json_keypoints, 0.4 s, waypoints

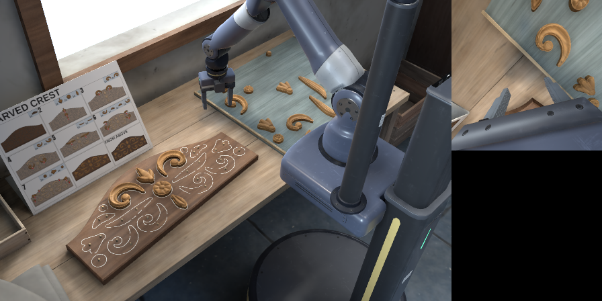R 532 69 82, -1 1 -100, -47 -88 0, 74. Base. Camera -441 916 1136, 53 -48 -70, -67 -74 0
{"arm": {"points": [533.0, 68.7, 201.9, 553.9, 110.9, 81.9, 509.7, 28.0, 81.9]}, "base": [0.0, 0.0, 0.000]}

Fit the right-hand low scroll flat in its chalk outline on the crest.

{"arm": {"points": [554.4, -12.3, 192.4, 551.2, 34.6, 72.4, 556.0, -59.1, 72.4]}, "base": [0.3, -0.2, 0.000]}
